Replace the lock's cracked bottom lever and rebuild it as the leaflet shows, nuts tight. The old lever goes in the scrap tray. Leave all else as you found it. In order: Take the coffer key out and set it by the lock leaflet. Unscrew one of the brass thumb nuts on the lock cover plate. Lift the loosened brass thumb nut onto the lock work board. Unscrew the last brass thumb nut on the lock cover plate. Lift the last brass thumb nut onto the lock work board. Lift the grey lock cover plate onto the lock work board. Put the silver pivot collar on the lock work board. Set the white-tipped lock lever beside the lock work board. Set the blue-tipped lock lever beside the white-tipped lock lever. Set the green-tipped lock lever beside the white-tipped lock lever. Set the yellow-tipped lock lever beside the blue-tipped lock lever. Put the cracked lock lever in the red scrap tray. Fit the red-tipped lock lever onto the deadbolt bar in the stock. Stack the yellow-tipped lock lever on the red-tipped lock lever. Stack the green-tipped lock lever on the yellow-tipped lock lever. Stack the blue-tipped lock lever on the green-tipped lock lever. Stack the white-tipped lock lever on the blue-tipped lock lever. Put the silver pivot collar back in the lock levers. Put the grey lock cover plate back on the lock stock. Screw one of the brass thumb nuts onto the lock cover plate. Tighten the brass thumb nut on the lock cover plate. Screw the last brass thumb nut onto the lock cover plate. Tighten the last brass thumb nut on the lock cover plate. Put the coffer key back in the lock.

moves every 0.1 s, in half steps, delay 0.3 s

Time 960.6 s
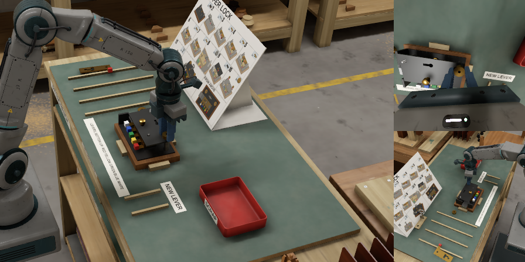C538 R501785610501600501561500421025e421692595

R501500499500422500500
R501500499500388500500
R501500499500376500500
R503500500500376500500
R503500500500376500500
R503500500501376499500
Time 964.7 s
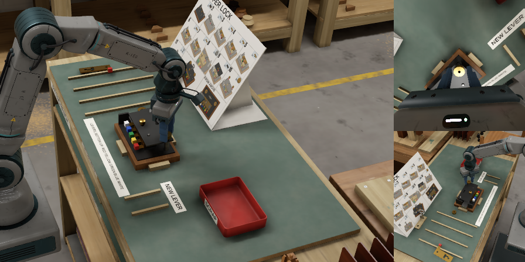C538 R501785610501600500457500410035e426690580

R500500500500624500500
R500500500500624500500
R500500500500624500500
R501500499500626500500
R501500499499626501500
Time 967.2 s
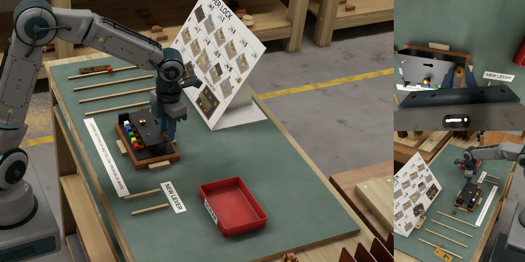C538 R501785610500600500561500420026e421692596

R500500500500470500500
R500500500500422500500
R501500499500388500500
R501500499500376500500
R501500499500376500500
R501498499501376499500
R501498499501376499500
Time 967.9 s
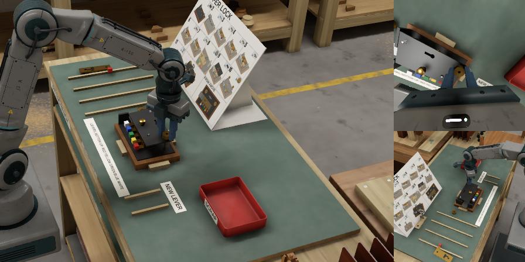C538 R501785610500600500590500456026e421692593

R503498500500376500500
R503498500500376500500
R501498501500374500500
R501498501500374500500
R501498501501376501500
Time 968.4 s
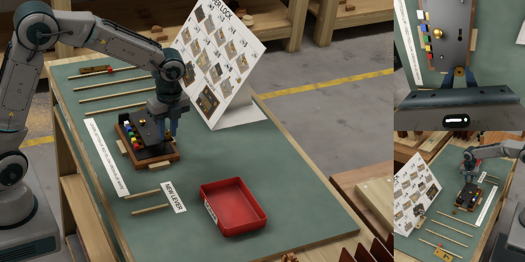C538 R501785610501600500580500560026e423691589

R501498501501376501500
R501498501500376500500
R501498501501376499500
R501498501503376500500
R500498503501374499500
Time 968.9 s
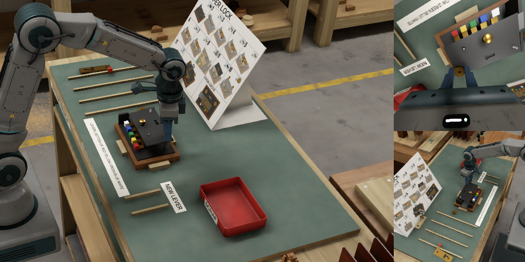C538 R501785610500600500482500598026e424691586

R499498501500374500500
R499498501501376501500
R499498501501376501500
R499498501501376501500
R499498501500374500500
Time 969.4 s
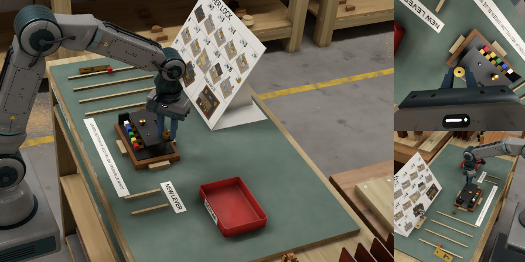C538 R501785610501600500404501527026e425690583

R500498500500374500500
R499498499501376501500
R499498499501376501500
R499498499500376500500e500500497
R499498499500406500500
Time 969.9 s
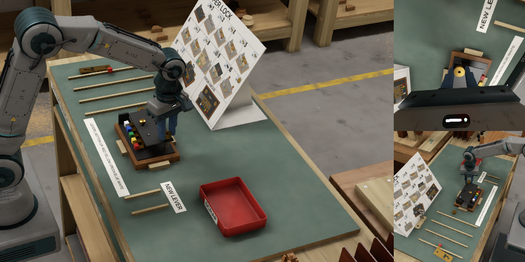C538 R501785610501600500433500426026e426690580

R500498500500454500500
hold
hold
hold
hold
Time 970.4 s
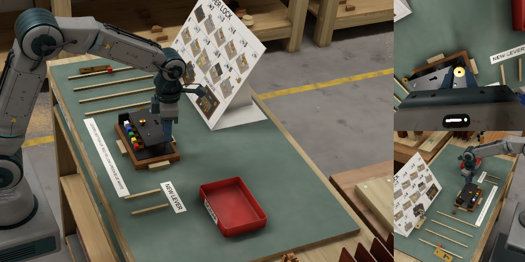C538 R501785610501600500512500401026e426690579

hold
R500496500
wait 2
R499496499500500500510
R499496499500500500509
hold
R500500500
R500500500500510500500
R500500500500552500500
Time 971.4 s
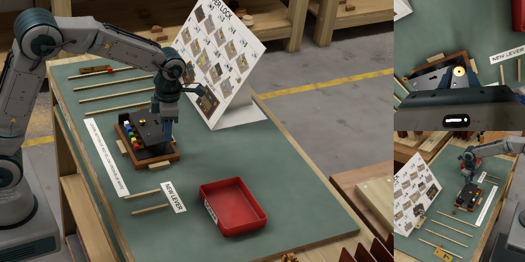C538 R501784610501600500513500401035e426690578

R499500501500596500500
R500500503500618500500
R501500501500622500500
R501500501500624500500
R500500500500624500500
